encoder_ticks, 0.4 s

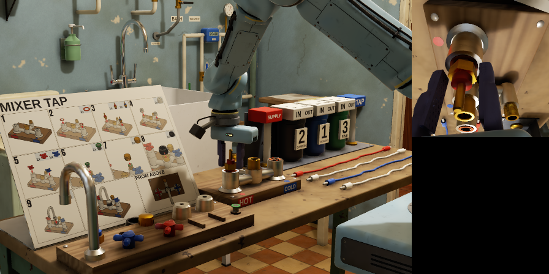R joints -35 46 -38 104 -127 -50 -115, 564 86 71, 1 0 -100, 97 24 0, 35. Torso joints 536. Base. Camera -324 1041 399, 69 -69 -20, -71 -71 0
1646,2577,1621,3236,607,1479,737,35,536,0,0,2048

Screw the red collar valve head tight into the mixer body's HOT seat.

1705,2537,1739,3250,469,1538,254,35,536,0,0,2048
